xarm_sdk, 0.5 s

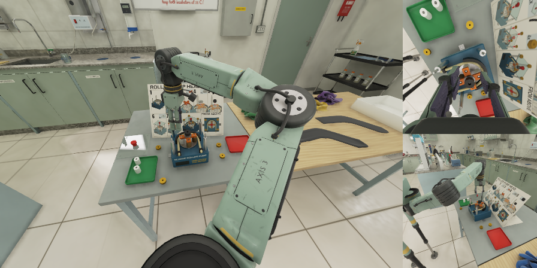R 730 2 969, 1 0 -100, 94 -34 1, 44. Base. Camera 239 -15 1312, 75 -13 -65, -18 -98 0
arm.set_servo_cartesian([730.0, 2.2, 969.4, 179.7, -0.3, 69.9])
arm.set_gripper_position(313)
base.move(0.0, 0.0, 0.0)

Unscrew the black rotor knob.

arm.set_servo_cartesian([716.5, -36.0, 931.0, 180.0, -0.2, 69.4])
arm.set_gripper_position(143)
base.move(0.0, -0.1, 0.0)
